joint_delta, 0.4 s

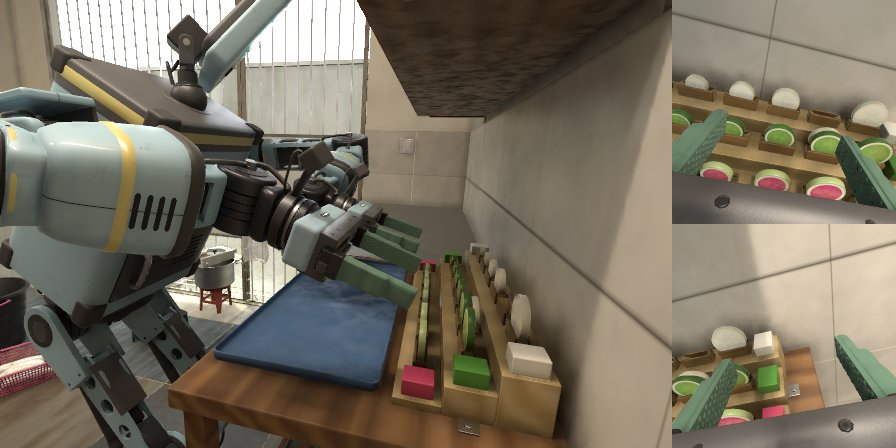R joints 129 64 -107 128 16 -62 -89, 601 -282 181, 94 0 -34, -1 -100 -1, 90. L joints 124 10 -106 108 16 -92 -72, 595 -14 159, 96 -1 -27, -1 -100 0, 100. Torso joints 372. Base. Camera 619 -645 310, -25 94 -21, 96 27 3

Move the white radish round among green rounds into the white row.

R500500500500501500500500 L514491509630495355529500
